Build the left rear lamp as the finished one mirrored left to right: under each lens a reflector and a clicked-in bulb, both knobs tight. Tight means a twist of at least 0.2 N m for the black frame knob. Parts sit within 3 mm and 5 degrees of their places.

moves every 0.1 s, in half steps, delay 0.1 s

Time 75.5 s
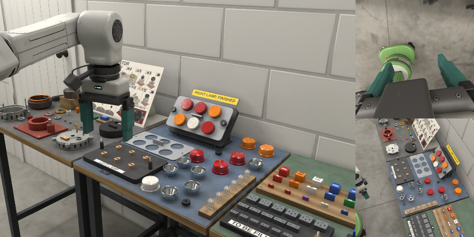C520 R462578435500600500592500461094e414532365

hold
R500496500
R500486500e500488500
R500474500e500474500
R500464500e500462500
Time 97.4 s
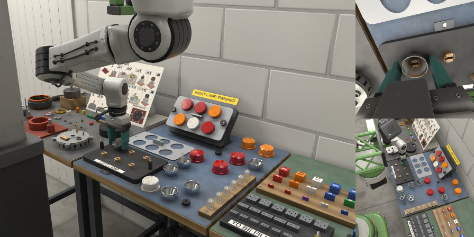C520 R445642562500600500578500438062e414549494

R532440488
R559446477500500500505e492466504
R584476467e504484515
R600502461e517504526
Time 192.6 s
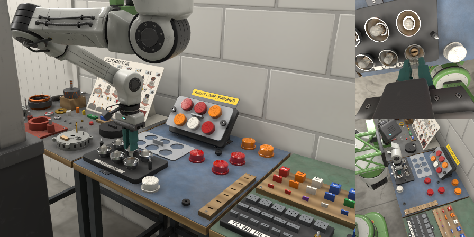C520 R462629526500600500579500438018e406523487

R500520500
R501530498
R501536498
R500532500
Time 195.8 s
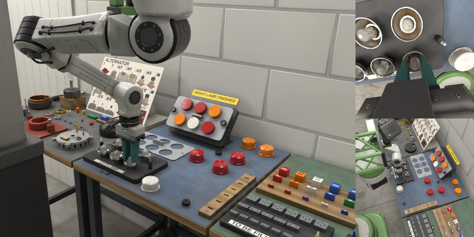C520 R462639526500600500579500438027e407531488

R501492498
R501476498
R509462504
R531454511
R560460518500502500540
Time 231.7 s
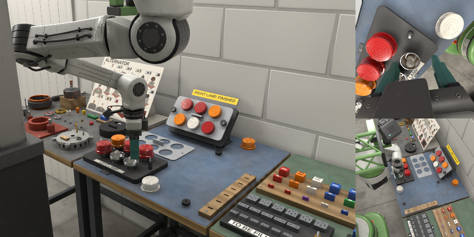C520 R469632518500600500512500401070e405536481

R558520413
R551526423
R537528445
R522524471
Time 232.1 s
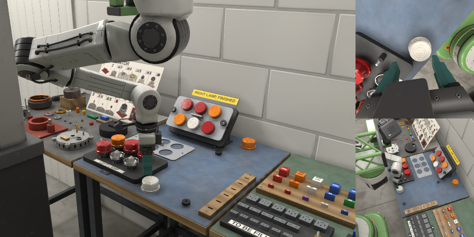C520 R480637502500600500512500401070e406546480

R509514489
R502506497
hold
hold
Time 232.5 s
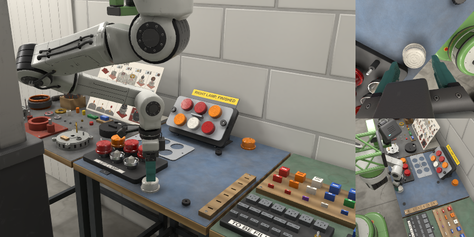C520 R481639500500600500512500401070e407548480

R500508500
R499520502
R499532502
R500538500
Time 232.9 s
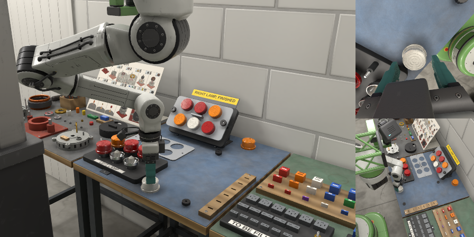C520 R481643500500600500512500401070e408550480

R500532500
R500520500
R500510500
hold
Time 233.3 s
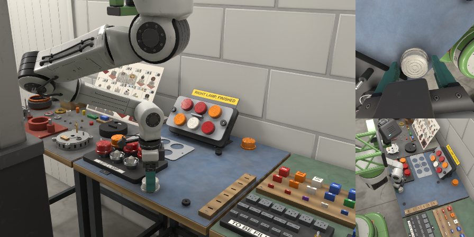C520 R481648500500600500512500401070e409553480

hold
R500498500500500500480
hold
hold
hold
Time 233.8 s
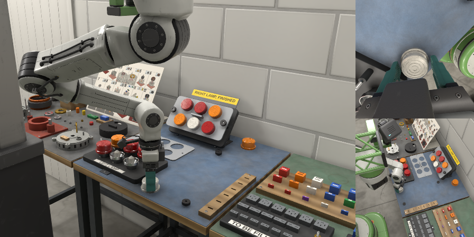C520 R481648500500600500512500401061e409553480

hold
hold
R500496500
R500484500500500500495
R499464502
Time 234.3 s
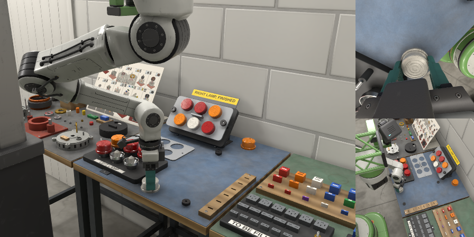C520 R481648500500600500512500401054e409552480

R494436506
R486416514
R467420535
R451438556
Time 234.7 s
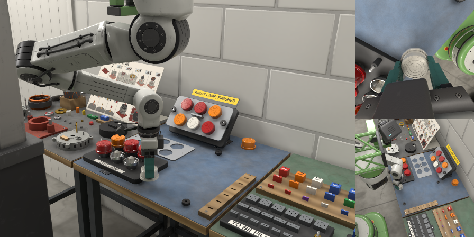C520 R478633503500600500511500401054e405539481

R436466570
R429490578
R426504583
R427508581
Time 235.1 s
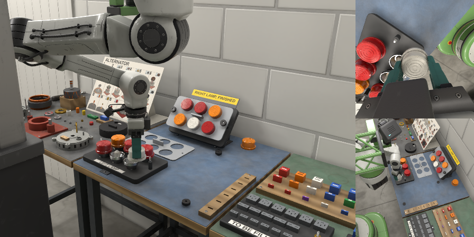C520 R465627518500600500512500401054e403529479

R432508577
R437506569
R454504551
R472502532
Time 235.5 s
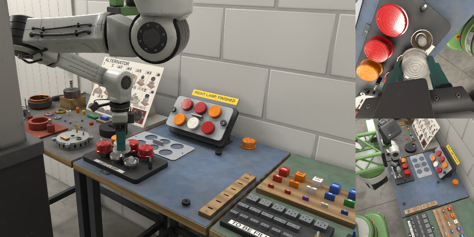C520 R450629534500600500512500401054e403530480

R487502516
hold
hold
R501498498
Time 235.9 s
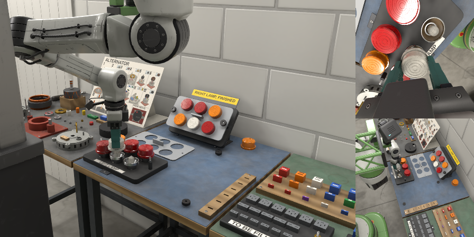C520 R448629537500600500512500401054e404530480

hold
hold
R501510498
R499520497
R498530499
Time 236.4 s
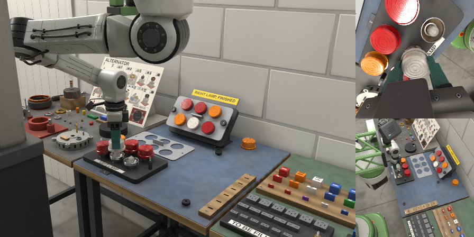C520 R448632537500600500512500401054e404532480

R498534499
R500530500
R500520500
R500510500
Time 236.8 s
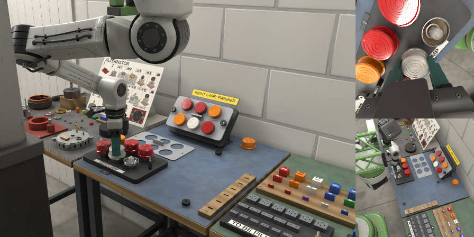C520 R448638537500600500512500401054e405536481

hold
hold
R500500500500500500510
R500500500500500500509
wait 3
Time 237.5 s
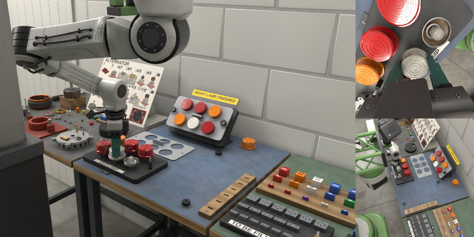C520 R448638537500600500512500401055e405536481

hold
R500492500
R501476498
R514460500500496500500
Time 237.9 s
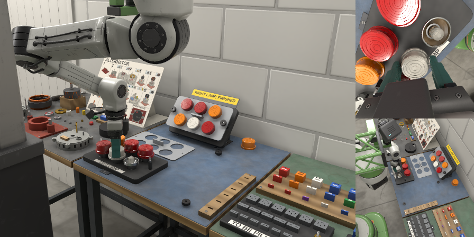C520 R448637537500600500512500401063e404535481

R539454502501490498500
R570464503502484497508
R593486502502480497500e521506548
R606504503502476497500
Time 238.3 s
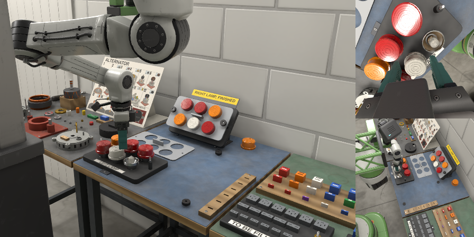C520 R458629537501600501520501402063e406533486

R610508504502476497500
R609508506504476498500
R609508506504476498500
R609508506503474495500
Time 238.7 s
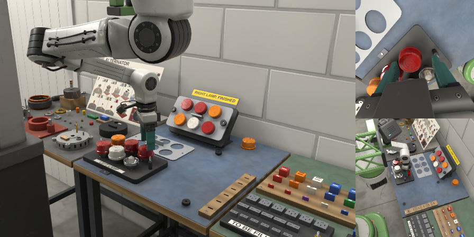C520 R482631538503600504537502407071e415541500

R609508503503474495500
R609508503502476497500
R608508504502476497500
R609508506505474496500e576540555
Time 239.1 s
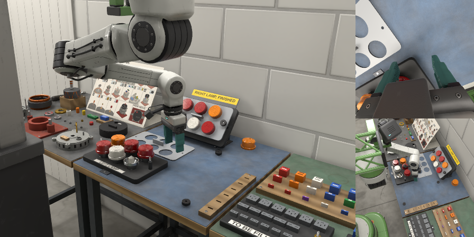C520 R505633539505600506554503416071e429552512

R609508506505474496500
R608508507503476495500
R607508509502476497500
R605508515502476497500
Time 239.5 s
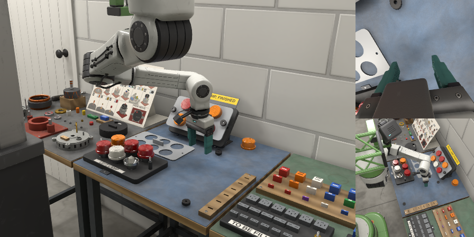C520 R529634540506599510569503427071e448560522

R605508527505476496500e597524536
R599508539505476496500e595518530
R594508553503476495500e593512526
R585508567503476495500
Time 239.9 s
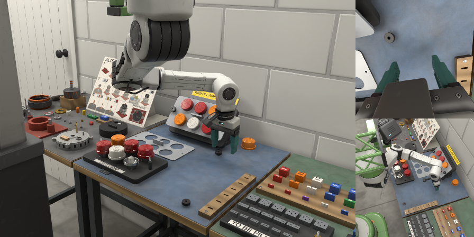C520 R551636547506599513581503441071e469565528

R575506579505476496500
R564504588505476496500
R555504594505476496500e580490513
R548504597503476495500e577484511
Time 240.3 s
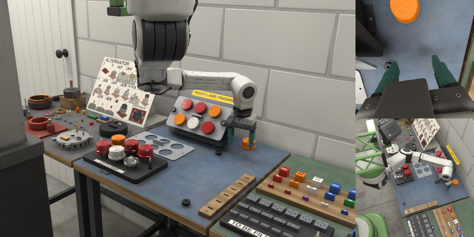C520 R567638564506599516590502457071e487565532

R543504594503478495500e578486506
R534504575505482496500e565488503
R523500552505488496500
R511498531504494498500
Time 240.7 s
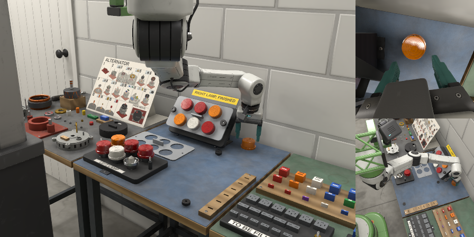C520 R575640580505598519596500471071e501562532

R502498516
R499498504
R499498502
hold
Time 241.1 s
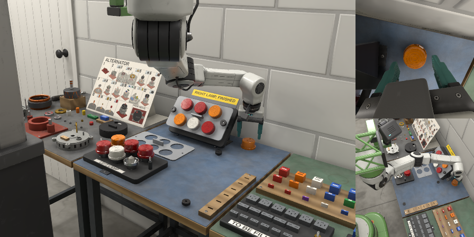C520 R576639583506598520596500473071e503562532

R499504502
R501514503
R502526504
R503534507
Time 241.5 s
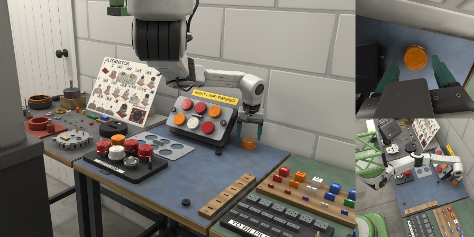C520 R576642584506598520596500473071e504563531

R501534506
R501526503
R502514501
R501506503
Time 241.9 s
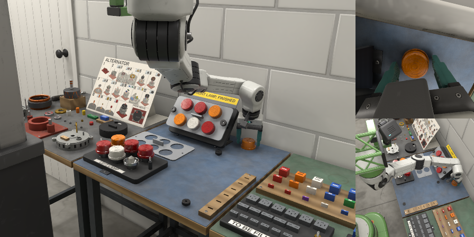C520 R577648585506598520596500473071e507565530

hold
hold
R500498500500498500479
hold
hold
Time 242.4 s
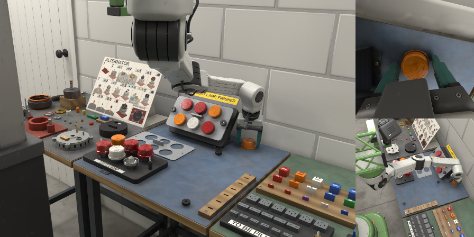C520 R577648585506598520596500473071e508565530

hold
hold
hold
hold
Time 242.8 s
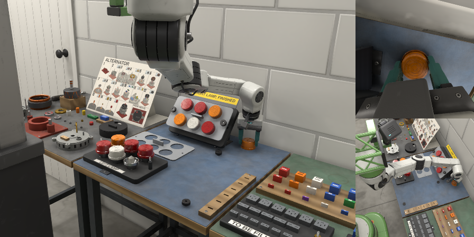C520 R577648585506598520596500473054e508565530

R498498499500500500495
R499490497
R499474494
R498446489
R492418483500496500500e458466523
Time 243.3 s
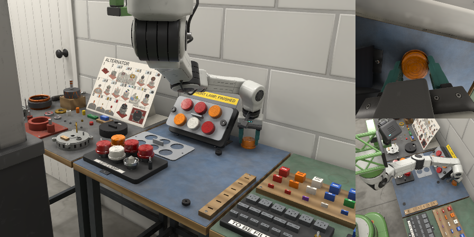C520 R577645584506598520596500474054e504563531

R484402473500494500500
R472400462499492502500
R452420449497492501500
R433448438497490501500e411492501
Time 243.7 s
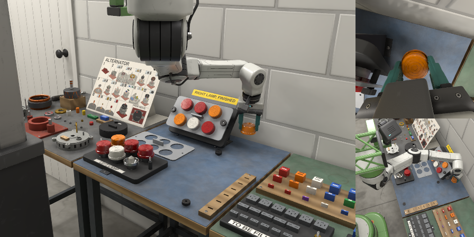C520 R572625578505598521598500478054e490557535

R417472433499490502500e400502491
R407488433499490502500e397508482
R401498439497492501500e396514472
R398502444497492501500e398514466
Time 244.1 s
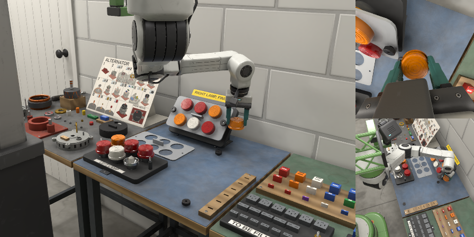C520 R554619564503598521599500485054e469558532

R397502448500490500500e400512459
R395502452500490500500e400508452
R394500453497490501500e401504446
R393500455497492501500e404500438
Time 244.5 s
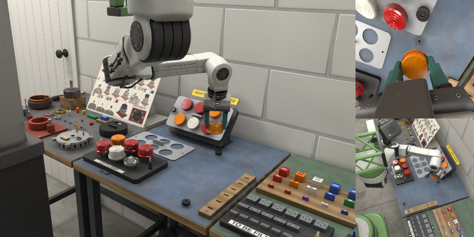C520 R532619554502598522600500491054e447560522

R392500457499492502500e406496432
R392500457499490502500e407494426
R394502458498490499500e410490418
R392500459498492499500
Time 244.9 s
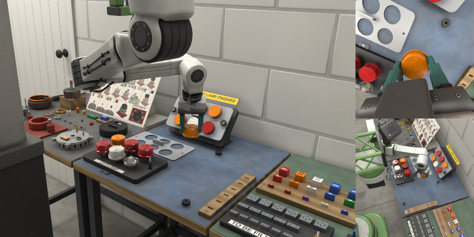C520 R509619544501598521600500498054e427559506

R392500459499492502500
R394500458499490502500
R394502458500490500500
R395506459500492500500e442470389
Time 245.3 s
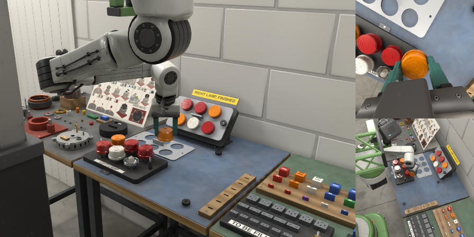C520 R486620536499598521600500504054e411555483

R401518461499492502500e456474396
R412534463499492502500e471484406
R434542473500492500500
R461538483
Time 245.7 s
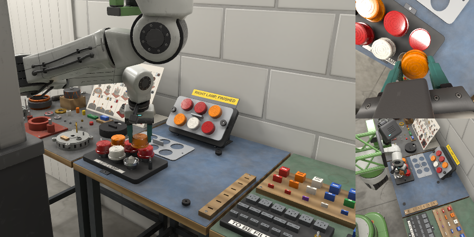C520 R466625528498598521599500510054e404551463

R483524493500498500500
R494510498
hold
hold
